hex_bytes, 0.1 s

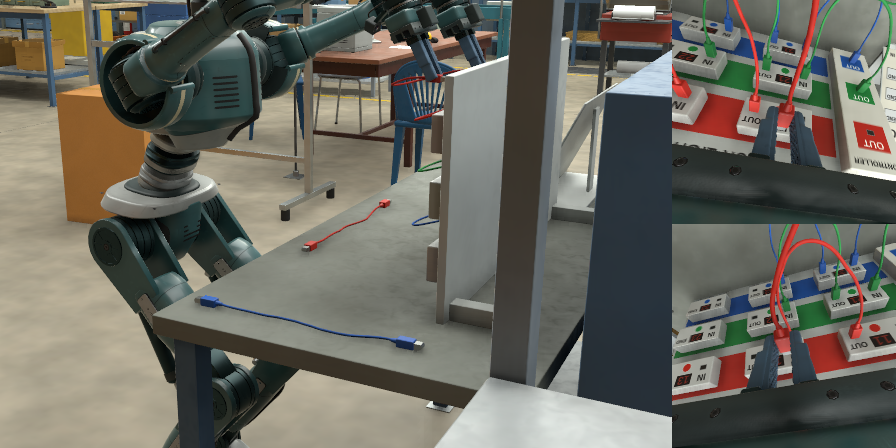R 179 205 1626, 41 88 -21, 47 -1 88, 15. L 283 206 1746, 42 88 -22, 46 0 89, 15. Base. Camera 555, 0 29 96, 100 0 0

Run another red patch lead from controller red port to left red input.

800800800800800800FFF8038047FF800800800FFF7FF85C800
